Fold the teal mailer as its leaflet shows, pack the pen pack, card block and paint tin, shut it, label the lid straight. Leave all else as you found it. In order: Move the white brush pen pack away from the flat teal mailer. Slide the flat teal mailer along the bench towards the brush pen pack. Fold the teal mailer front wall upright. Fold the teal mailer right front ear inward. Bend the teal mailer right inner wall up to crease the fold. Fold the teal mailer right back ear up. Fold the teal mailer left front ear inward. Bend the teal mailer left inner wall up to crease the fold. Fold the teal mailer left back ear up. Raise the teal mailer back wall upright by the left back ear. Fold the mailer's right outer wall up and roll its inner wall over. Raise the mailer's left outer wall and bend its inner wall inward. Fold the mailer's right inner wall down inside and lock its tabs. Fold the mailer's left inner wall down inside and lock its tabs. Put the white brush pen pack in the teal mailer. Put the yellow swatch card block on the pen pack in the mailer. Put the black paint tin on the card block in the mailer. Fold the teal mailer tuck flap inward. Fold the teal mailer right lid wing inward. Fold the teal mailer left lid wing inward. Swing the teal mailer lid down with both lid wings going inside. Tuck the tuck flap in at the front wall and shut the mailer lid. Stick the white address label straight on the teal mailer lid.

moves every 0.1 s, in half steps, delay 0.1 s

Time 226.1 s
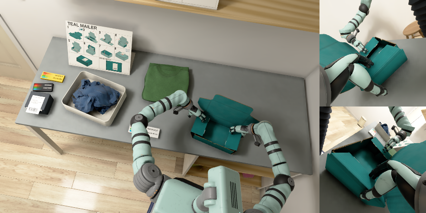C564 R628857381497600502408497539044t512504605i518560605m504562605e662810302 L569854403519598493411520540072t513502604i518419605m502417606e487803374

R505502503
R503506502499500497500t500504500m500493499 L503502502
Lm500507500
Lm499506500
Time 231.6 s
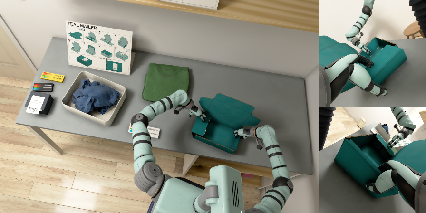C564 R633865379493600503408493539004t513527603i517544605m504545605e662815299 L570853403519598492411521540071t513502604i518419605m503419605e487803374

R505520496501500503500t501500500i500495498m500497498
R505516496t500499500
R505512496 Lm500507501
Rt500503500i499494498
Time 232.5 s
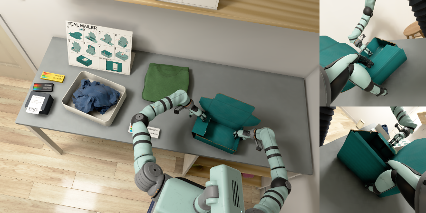C564 R633869379490599504408489539005t513527604i518545606m504545606e660817299 L570853404519598492411521540071t513502604i518419605m504419605e487803374

R509504497509500520500t499500500
R508504495510500521500t499500500i500498499 Lm500508500
R508506495509500520500
R506508494506500516500t499502499
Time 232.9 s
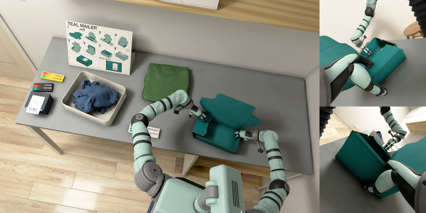C564 R634869379477597510411475538007t512524604i518544605m504544605e660820297 L570853403519598492411521540071t513502604i518419605m503418605e487803374

R505506496503500509500m500499499 Lm500508500
hold
Rt500506499i499497499m500499499
Rt501510498i499495498m500498499
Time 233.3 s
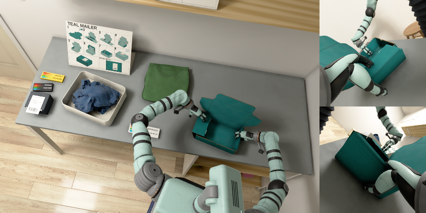C564 R633869379473595512412470537008t512523604i518543605m503544605e659822297 L570853403519598492411521540071t513502604i518419605m503418605e487803374

Rt501512497i499494498m500497499 Lm500509500
R503508495t501511497
R503512495t501508498i500496498m500498499
R502514497t500507499i500497499
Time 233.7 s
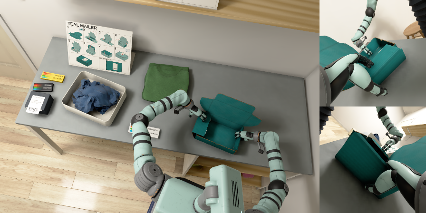C564 R634869379473596512412470537006t512524604i517542605m503543605e659822297 L570853403519598492411521540071t513502604i518419605m503419605e487803374

R502516497t501506499i500496498
Rt501505499i500496499
Rt501504499i500497499
Ri500498499
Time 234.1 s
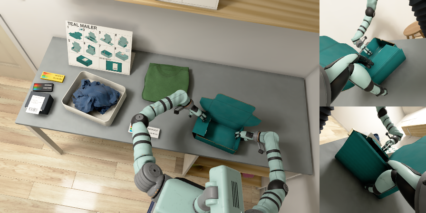C564 R633869379473595512412470537006t512524604i518542605m503543605e659822297 L570853403519598492411521540071t513502604i518419605m503419605e487803374

Rm500499500 Lm501508501
R503516495t501505499i499497499
Rt501507499i499496499
R502514497m500498499
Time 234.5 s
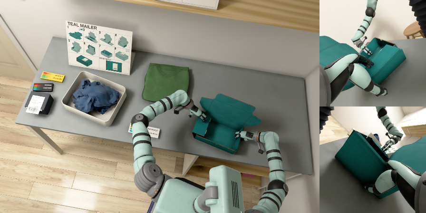C564 R633869379473595512412470537006t512523604i518542605m503543605e659822297 L570853403519598492411521540071t513502604i518419605m503419605e487803374

R503510495
R503506495t501505499i500497499m500499499 L504504498
R502504497t501504499 L508504495m500507501
Rt501503499i500498499 L510504495
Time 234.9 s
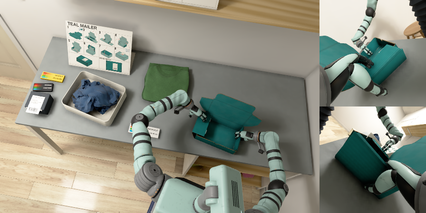C564 R633869379473596512412470537006t512524604i517542605m503543605e659822297 L571853403520598492411521540070t513502604i518419605m504421605e487803374

Rm501500500 L512504493
L512506493m500502501
Rt501506499i500497499m500499500 L512506493m500499501
Rt501508499i500496498m500498499 L513506494m500497501
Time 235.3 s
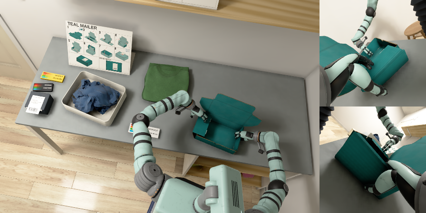C564 R633869379472595512412470537007t513523604i518542605m504543605e659822297 L573853402520598492411521540068t513502604i518419605m504425605e488803374

L513504494m500498501
L509504494m499498501
Rt501506499 Lm499498500
Rt501505499 Lm499498500
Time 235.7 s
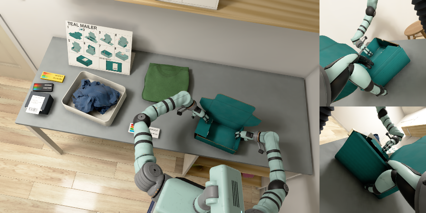C564 R633869379473595512412470537006t513523604i518542605m504543605e659822297 L575854402519598492411521540070t513502604i518419605m504422606e489804374

Ri499498500m500499500 Lm500498500
Rt501504499 Lm500498500
L504500498502500501500
Rt501503499i500498499m500500499
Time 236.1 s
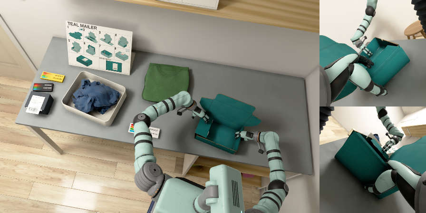C564 R634869379473595512412470537007t513523604i517543605m504543605e659822297 L575854402519598492411520540071t513502604i518419605m503419605e489804374

Ri500499499 L499498497502496501500t500505500i500494500m500494500
Rt501502500 L497498493501486503500t500510498i500488497m500487499
Rt501505499i500497499m500499500 L497500491501480503500t500514495i500481493m500483496
R501504496t501508499i500495499m500498500 L495500492501478503500t498514493i500486492m500481491
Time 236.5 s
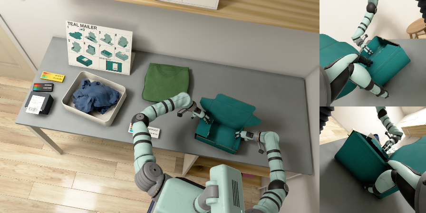C564 R634869379472595512412470537008t513523604i518543605m504543605e659822297 L574854401518598494408519534081t513509604i518411604m503410605e487803374

Rt501508498i500495498m500498499 L494500491501476503500i500489493m500485490
Rt501508498m500497499 L490502489499470502500i500495496m500489492
Rt501506499i499496499m500498500 L488504485500466500500t501502498i500497496m500500499e464478496
Rt501505499i499497499 L489504483500464500500i500497495m500506503
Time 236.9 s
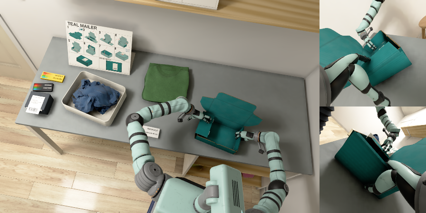C564 R634869379472595512412469537006t513523604i518542605m503543605e659822297 L572855399518598498402518513081t511521597i518400599m503392595e480801373

Rm500499499 L490504482500464500500m500507504
Rt501504499i500497498m500500499 L491506480502464501500i500500497
Rt501504500i500498499m500501500 L495506478500464500500i500501501m500503502
Rt501504500 L501502477499466502500i500502503m500503502
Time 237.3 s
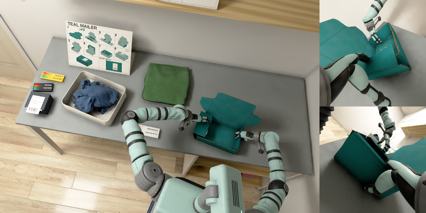C564 R634869379472595512412470537008t512522604i518542606m503542605e659822297 L570856396518598504403518485081t512521597i518398594m503397598e474793373

Rt501503499i500499499 L505502477499466502500m500504502
Rt501503500 L508502481500464500500m500506502
L508502484502462501500
Rt501503500 L508500484501462503500m500507502
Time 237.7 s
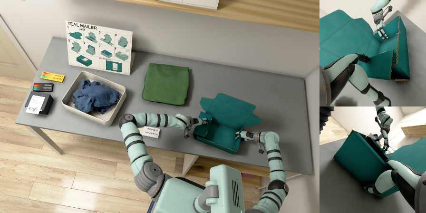C564 R634869379472595512412469537008t512522605i518542606m503543605e659822297 L571856391517598508410519460081t512521597i518400597m503396598e472799371

Rt501502500 L511500483499464502500m500507502
Ri500499500 L513502484501464503500
L511502486501462503500m500506502
L513502487499462502500t502501500m500506502
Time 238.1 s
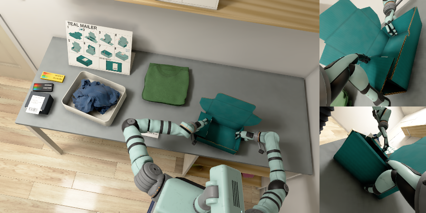C564 R634869379472595512412470537008t512522605i518543606m503543605e659822297 L574856388514598512425519437081t511521596i518400597m504399598e475808369

L513502487499462502500t503500501m499505502
L515502488501462503500t505500501e549534494
L513502492501470503500t504500501m498504502e543526497
L505502496
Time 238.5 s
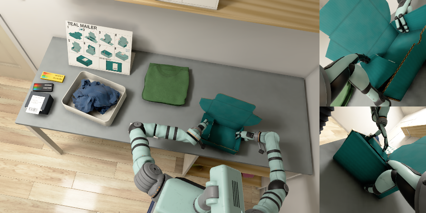C564 R634869379472595512412469537009t512522605i518543606m503543605e659822297 L577856385511598516444519419081t512522597i518400597m504401599e483816368

hold
hold
R499510497 Lm500502501
R501514496
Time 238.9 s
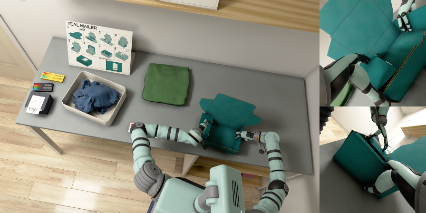C564 R634869379472595512412469537009t512522605i518543606m503543605e659822297 L577856385510598516446519418081t511522597i518400597m503401599e485818368

R501518496 Lt504499500m500501501
R501522496
Lt504499500
Lt505500500m500501500
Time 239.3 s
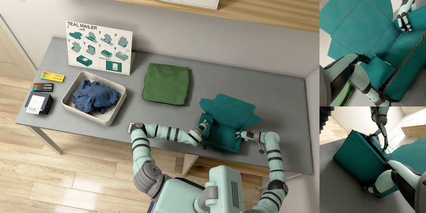C564 R634869379472595512412470537008t512523604i518543606m503543605e658822297 L577856385510598516447519418081t512521597i518400597m503400600e485818368

hold
hold
R501512496t500501500i500499500 Lm501500500
R499504497t500499500i500501500
R499502497m500501500
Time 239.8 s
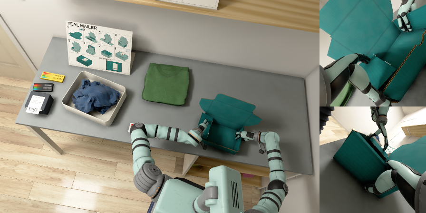C564 R634869379473595512412470537008t512523604i518543606m503543605e659822297 L577856385510598516446519418081t513521597i518400597m503400599e485818368

R501502496501498503500t500498500i500502500m500502500 Lt504501500
R502500494498494492500t500498500i500505501m500503500
R503496495493490481500t500497500m500504500e504474517
R502494497490492475500t501492500i500513500m500511500 L501502498499498502500
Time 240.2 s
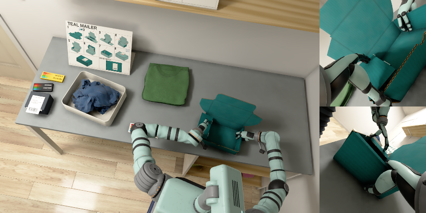C564 R635869379474596511411472536011t512521604i518544606m503545605e659821297 L577856385510598516446519418081t514522597i518400597m504399598e485818368

R499494497490498472500t501488500i500523497m500515500
R498496499495500482500t501487500i500523495m500519500 Lt502500499
R498496499499500494500t500493500i500520496m500515500 Lt500500499
Rt500498500i500506500m500511499
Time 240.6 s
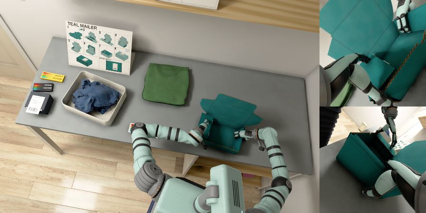C564 R636868378491600504407490534040t513510605i518564604m503561605e661816300 L577856385510598516447519418081t515522597i518400597m504398598e486818368

Rt500502500i500499502m500506499 Lm499502502
Rt500504500i500495502 Lt501500500m499503502
Lt501500500
Rm500497501
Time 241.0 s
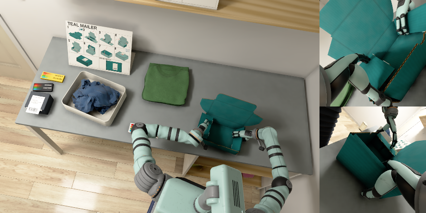C564 R636868378491600504406491534049t513509605i518570605m503572604e661816300 L577856385510598517447519417081t515522596i518400597m504398599e486818367

Ri500497501m500496501 Lt500500501
Rt500501500i500499501m500499501
R500500500t500507500m500495500 Lt499499501
R501500503500498500500t500510500i500501500m500490500 Lt498499500
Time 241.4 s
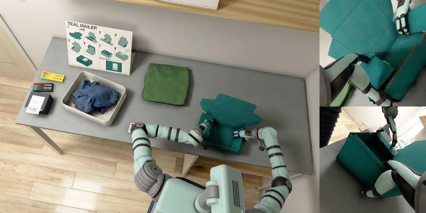C564 R636868378491600504406491534045t513511605i518568606m503569605e661816300 L577856385510598517447520418081t515522597i518400597m504398599e486818367

Rt500503499i500497499m500498499 Lm499504501
R497496501t501510498i500490498m500498499
Rt502518495i499484497m500496498 L498504499
Rt502523493i499483496m500493498 L502502497
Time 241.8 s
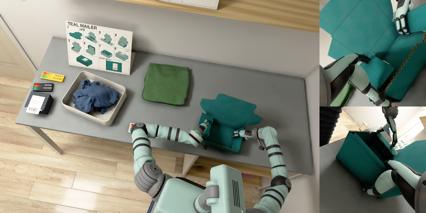C564 R636869379491600503406490533034t513519604i518565605m503566605e660816301 L578856385510598517447520418081t513521597i518400597m503399599e486818367

R499496497t501517494 L508502495
Rt502519493i500488497m500490498 L510502495
R496494499t502516495i500493499m500492499 L510502495t504501500m501503501
Rt502512496i500497500m500495500 L513502494t506501500
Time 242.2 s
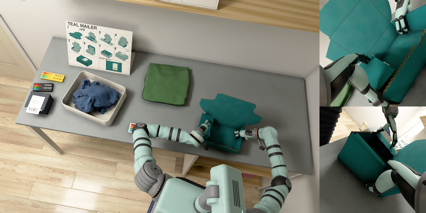C564 R636869379491600503406491533012t512529602i517550602m503558603e660816300 L579856384510598516447519418081t508521597i518400597m502400599e487818367

Rt503508498i500502501m500499501 L513502494t509501500
Rt503504499i500505502m500502502 L512502496t511501501m501502501
Rt504503500i501506502m500503502 L512502496t512501501
Rt504503499m500503501 L511502498t513501500m501501501
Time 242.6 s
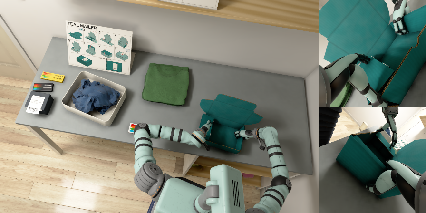C564 R637868379492600503406491534014t510525603i517551603m503553604e660815301 L581856383510598516446519418081t506521597i518400597m503401599e490819368

Rt505504500i500503501 L508502498t514500500
Rt505505499i500503500m500502500 Lt514500500m501500500
Ri500502500 Lm500499500
Rt505507499i500501500 Lt511500500
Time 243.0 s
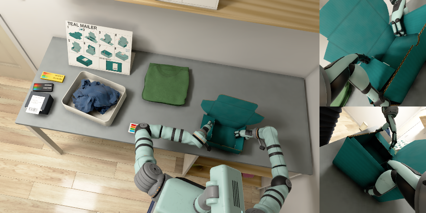C564 R636868379492600504406491533027t509516605i518556605m503557605e660815301 L582856383510598516446519418081t511522597i518400597m504401599e491819368

Ri500499500 Lt511500500m499499500
Rt506511499i500497500
Rt507516498i500495499 Lt509500499
Rt507517497m500497499 L501504498t508506495i500494496m499493495
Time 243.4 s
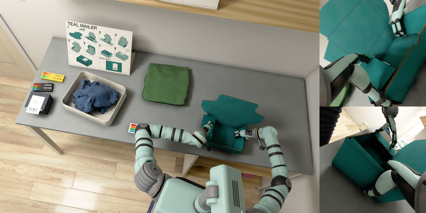C564 R636868379492600504406491533030t509515605i518556605m503558605e660815301 L582856383510598516446519418081t514522597i518400597m504400599e491819368

L501506496t507511489i500490492m499490491
Rt507515498i500499500m500499500 L499508494t507510488m499489490
Rt507513498 L497510493m499491492
Rt506512498i499500500 L497512491t508502495
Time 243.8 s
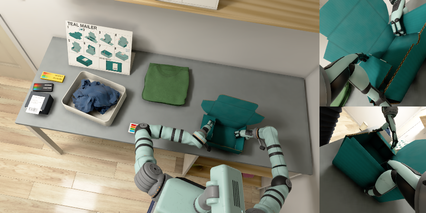C564 R637868379492600504406491533026t510516605i518554605m503555604e660815301 L582856382510598515446518418081t513531589i518392591m503391591e491820367

Rt506510499i500501500m500501500 L498512492t508501497m500500501
Rt505509499 L501510496m501503503
Rt504508499i500501500 L505508496
L510506495i500501501
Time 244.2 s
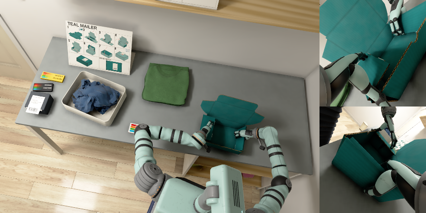C564 R636868379492600504406491533027t510516605i518555605m503557604e660815301 L581858381510598515446518418081t514532588i518389589m503387589e490821367

Rt505510499 L512504496m500502502
Rt507514498i500498499 L514506497
Rt508518497i500496499m500499500 L514506497t508501498m501502502
Rt508519497m500498500 L514504497t509501498m501502501
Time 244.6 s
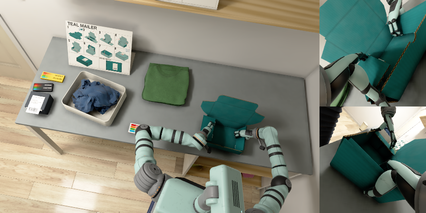C564 R636868379492600504406491533030t509513605i517556605m503557604e660815301 L583858380510598515446518418081t513532588i518390590m503388591e492821366

Rt509521497i500496500m500497500 L516504498t510501498m501502501
Lt510501498
Rt502507499m500499500 Lt497500500
R498494496500500500500t500503499 L497498498t493500500
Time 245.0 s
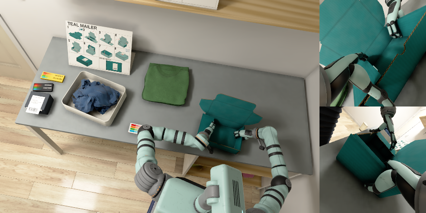C564 R636869379491600503406490533014t515527603i518554605m503555605e660816301 L586859380510598515446518417081t520531588i518390590m503390591e495822366

Rt499501500i500499500
Rt499500500 Lm500501500
R498498499t499499500m500501501
Ri500499500
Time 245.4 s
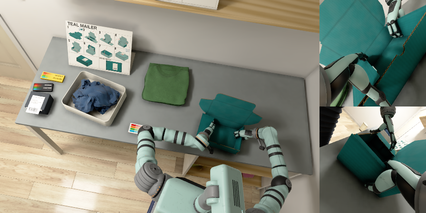C564 R636868379491600503406490533015t515527604i518554605m503555605e660815301 L585859380509598516447518417081t514531588i518390590m504389591e495823366

Rt499499500i500500499 L496500499
Ri500500499
Lt501500500
Ri500499500
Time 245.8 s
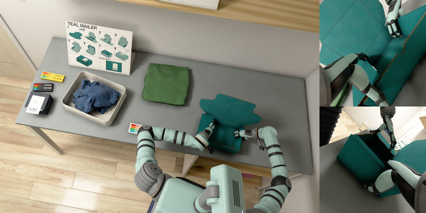C564 R636868379491600503406490533017t514525604i518555605m503556606e660815301 L585859380509598516447518417081t514531588i518390590m504389590e494823366

hold
Rt499499500 L498494499
Ri500499500 L498482496e503488507
L499466494t498500501m500501501e505484510
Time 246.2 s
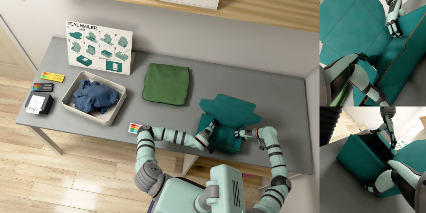C564 R636868379491600503406490533018t513525604i518555605m503556606e660815301 L585858380509598516447518417081t514531588i518390590m504389590e494823366

L499446494e506480513
L499428494e511474517
L502418494499500502500e517468518
L508412495498500503500m500499500e526462519
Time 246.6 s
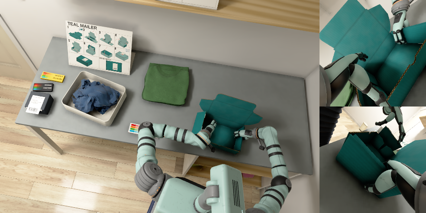C564 R636868379491600503406490533019t513524604i518555605m503556606e660816301 L585845379509598516447518417081t512531589i518390590m504390591e495818369

L517408496495502504500e535452523
L524404496495504504500
L525404498495502504500
L525404498492502505500
